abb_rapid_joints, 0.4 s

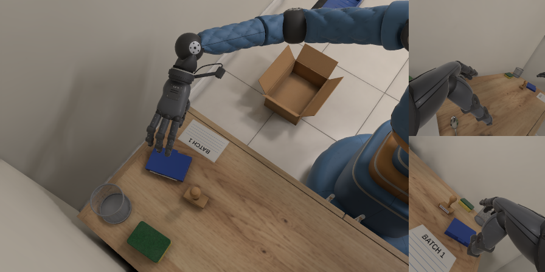R joints 14 58 22 73 97 -60 -53, 536 -614 96, 40 13 -91, 86 28 42, 90, tips 17 15 108, 31 128 112, 6 117 118, -19 115 109. L joints 44 28 -18 109 68 -67 42, 568 97 201, -8 -80 -59, -98 19 -11, 96, tips 17 13 122, 29 -106 124, 6 -107 125, -18 -107 121. Torso joints 275. Camera 790 -288 972, -31 -27 -91, -62 78 -2
T_ROB_R: MoveAbsJ [13.9,58.5,21.9,72.7,97.0,-59.9,-52.8], vmax, fine, tool0;
T_ROB_R: g_MoveTo 90.4;
T_ROB_R: Set_thumb [17.3,15.2,108.2];
T_ROB_R: Set_index [31.5,127.6,111.6];
T_ROB_R: Set_middle [5.6,116.7,118.0];
T_ROB_R: Set_ring [-19.0,115.4,108.8];
T_ROB_L: MoveAbsJ [43.8,27.6,-17.6,109.1,67.5,-67.4,41.5], vmax, fine, tool0;
T_ROB_L: g_MoveTo 96.0;
T_ROB_L: Set_thumb [16.8,12.6,122.0];
T_ROB_L: Set_index [29.1,-105.9,123.5];
T_ROB_L: Set_middle [5.6,-106.9,124.6];
T_ROB_L: Set_ring [-18.0,-107.0,121.0];
Set_torso [275.2];

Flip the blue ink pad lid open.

T_ROB_R: MoveAbsJ [14.7,57.4,23.4,73.0,95.3,-61.5,-52.4], vmax, fine, tool0;
T_ROB_R: g_MoveTo 94.4;
T_ROB_R: Set_index [31.3,130.4,109.5];
T_ROB_R: Set_middle [5.6,123.0,118.1];
T_ROB_R: Set_ring [-19.3,122.3,108.7];
T_ROB_L: MoveAbsJ [44.3,28.0,-17.8,109.6,67.7,-67.5,42.2], vmax, fine, tool0;
Set_torso [271.4];
